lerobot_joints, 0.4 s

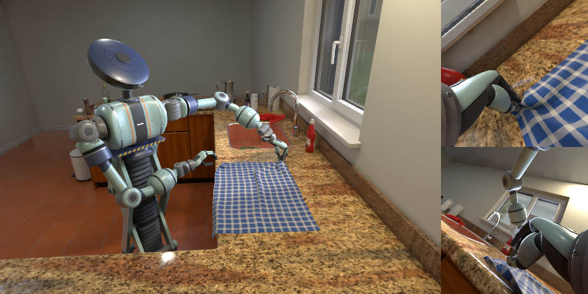R joints 22 -8 -93 90 -68 -19 87, 196 384 69, 21 83 -51, 12 50 86, 24, tips 15 27 124, 21 67 125, 4 67 125, -13 67 121. L joints 90 88 -120 76 66 -25 45, 459 721 29, 5 3 -100, -82 -57 -6, 0, tips 14 -41 125, 23 -51 126, 4 -49 126, -13 -47 122. Torso joints 507. Camera 1242 -621 771, -64 66 -39, 73 68 -3
{"right_j1.pos": 22.1, "right_j2.pos": -8.2, "right_j3.pos": -92.9, "right_j4.pos": 90.0, "right_j5.pos": -68.0, "right_j6.pos": -19.5, "right_j7.pos": 87.2, "right_grip.pos": 25, "right_thumb_x.pos": 15.0, "right_thumb_y.pos": 27.3, "right_thumb_z.pos": 124.2, "right_index_x.pos": 20.8, "right_index_y.pos": 66.6, "right_index_z.pos": 125.3, "right_middle_x.pos": 4.0, "right_middle_y.pos": 66.8, "right_middle_z.pos": 125.0, "right_ring_x.pos": -12.5, "right_ring_y.pos": 67.1, "right_ring_z.pos": 121.4, "left_j1.pos": 89.9, "left_j2.pos": 88.2, "left_j3.pos": -119.7, "left_j4.pos": 76.3, "left_j5.pos": 66.2, "left_j6.pos": -25.3, "left_j7.pos": 45.3, "left_grip.pos": 0, "left_thumb_x.pos": 13.6, "left_thumb_y.pos": -41.1, "left_thumb_z.pos": 125.1, "left_index_x.pos": 22.7, "left_index_y.pos": -51.4, "left_index_z.pos": 126.1, "left_middle_x.pos": 3.8, "left_middle_y.pos": -49.3, "left_middle_z.pos": 125.8, "left_ring_x.pos": -12.6, "left_ring_y.pos": -46.6, "left_ring_z.pos": 121.8, "t1.pos": 507.0}

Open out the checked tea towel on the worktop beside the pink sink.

{"right_j1.pos": 26.1, "right_j2.pos": -7.9, "right_j3.pos": -94.9, "right_j4.pos": 92.0, "right_j5.pos": -59.8, "right_j6.pos": -22.0, "right_j7.pos": 82.6, "right_grip.pos": 33, "right_thumb_x.pos": 15.0, "right_thumb_y.pos": 21.3, "right_thumb_z.pos": 124.2, "right_index_x.pos": 20.8, "right_index_y.pos": 71.6, "right_index_z.pos": 125.3, "right_middle_x.pos": 4.0, "right_middle_y.pos": 71.8, "right_middle_z.pos": 125.0, "right_ring_x.pos": -12.5, "right_ring_y.pos": 72.1, "right_ring_z.pos": 121.3, "left_j1.pos": 90.4, "left_j2.pos": 88.6, "left_j3.pos": -119.2, "left_j4.pos": 76.0, "left_j5.pos": 67.7, "left_j6.pos": -26.0, "left_j7.pos": 43.1, "left_grip.pos": 0, "left_thumb_x.pos": 19.0, "left_thumb_y.pos": -76.1, "left_thumb_z.pos": 107.0, "left_index_x.pos": 18.1, "left_index_y.pos": -28.7, "left_index_z.pos": 115.1, "left_middle_x.pos": 4.5, "left_middle_y.pos": -39.9, "left_middle_z.pos": 120.5, "left_ring_x.pos": -12.6, "left_ring_y.pos": -47.4, "left_ring_z.pos": 121.8, "t1.pos": 507.0}
